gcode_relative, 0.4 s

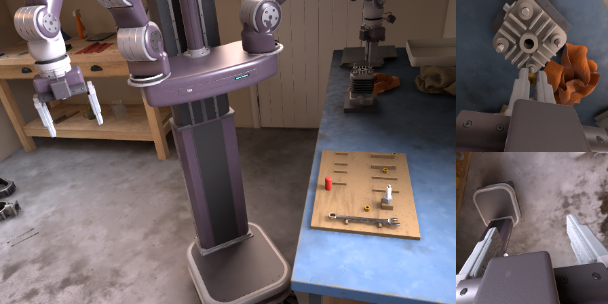R 300 -405 366, 0 0 -100, 0 -100 0, 94. L -1 678 193, 0 0 -100, -99 15 0, 12. Base. Camera 1156 -324 706, -82 26 -51, 37 92 -13

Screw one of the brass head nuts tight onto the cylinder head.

T2 G91 G1 X0.4 Y-0.6 Z-8.2 A0.0 B0.0 C0.0 S0.2
